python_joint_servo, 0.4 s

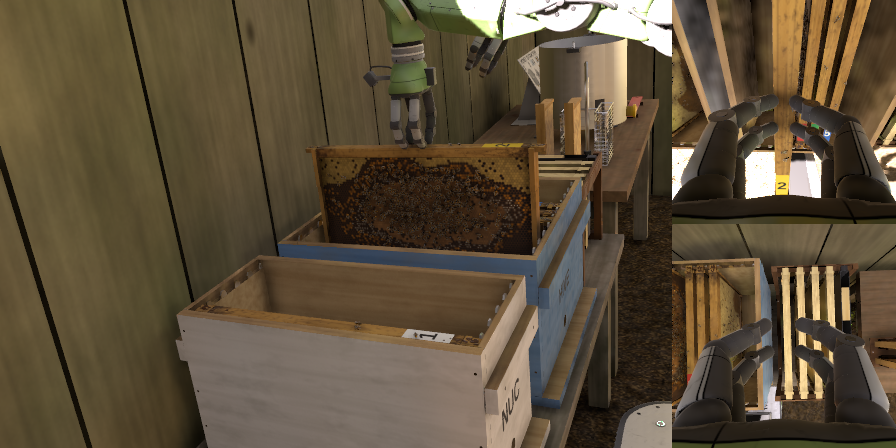R joints 13 -30 86 68 45 -117 119, 549 -276 1045, 50 0 -87, -1 -100 0, 25, tips 18 -21 147, 18 21 147, -18 21 147, -18 -21 147. L joints -11 6 87 7 43 -124 145, 566 106 970, 0 1 -100, 0 -100 -1, 11, tips 19 13 144, 18 -14 145, -18 -14 145, -18 15 146. Torso joints 742. Base. Camera 73 1298 1276, 47 -82 -33, -88 -46 -13
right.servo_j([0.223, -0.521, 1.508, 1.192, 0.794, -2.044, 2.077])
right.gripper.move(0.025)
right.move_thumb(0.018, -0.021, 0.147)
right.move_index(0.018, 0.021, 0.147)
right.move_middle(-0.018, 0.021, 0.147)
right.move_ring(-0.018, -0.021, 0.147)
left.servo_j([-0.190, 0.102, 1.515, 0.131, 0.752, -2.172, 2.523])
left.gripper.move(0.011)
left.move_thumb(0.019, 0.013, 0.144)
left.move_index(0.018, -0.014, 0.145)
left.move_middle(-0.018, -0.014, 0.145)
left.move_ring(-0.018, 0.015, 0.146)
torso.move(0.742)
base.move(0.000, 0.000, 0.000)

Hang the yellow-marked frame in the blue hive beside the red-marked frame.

right.servo_j([0.225, -0.526, 1.508, 1.196, 0.795, -2.044, 2.076])
left.servo_j([-0.224, 0.088, 1.283, 0.201, 0.605, -1.902, 2.409])
left.gripper.move(0.000)
left.move_thumb(0.019, -0.008, 0.132)
left.move_index(0.018, 0.020, 0.123)
left.move_middle(-0.018, 0.020, 0.124)
left.move_ring(-0.018, -0.021, 0.123)
